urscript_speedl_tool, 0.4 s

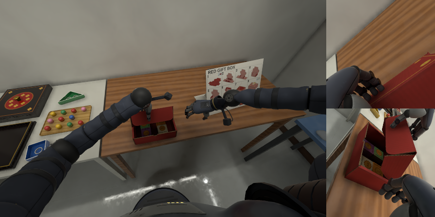R 180 579 397, -2 98 18, -99 -4 14, 75, tips 15 2 124, 21 92 126, 4 92 125, -13 93 122, -28 94 107. L -79 533 389, 2 99 -12, 20 -12 -97, 55, tips 16 -10 124, 21 -80 125, 4 -81 125, -13 -77 122, -27 -79 109. Base. Head -9 52. Camera 1488, 0 78 62, 100 0 0

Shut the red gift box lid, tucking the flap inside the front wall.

speedl(in_tool([0.000, -0.002, -0.001, 0.02, 0.00, 0.00]), a=5) # right
rq_move(55) # right
set_thumb([0.000, 0.000, 0.000]) # right
set_index([0.000, 0.000, 0.000]) # right
set_middle([0.000, 0.000, 0.000]) # right
set_ring([0.000, 0.000, 0.000]) # right
set_little([0.000, 0.000, 0.000]) # right
speedl(in_tool([0.000, 0.025, 0.030, 0.31, 0.02, 0.00]), a=5) # left
rq_move(149) # left
set_thumb([0.000, 0.000, 0.000]) # left
set_index([0.000, 0.000, 0.000]) # left
set_middle([0.000, 0.000, 0.000]) # left
set_ring([0.000, 0.000, 0.000]) # left
set_little([0.000, 0.000, 0.000]) # left
set_base([0.000, 0.000, 0.000])
set_head([0.00, 0.00])
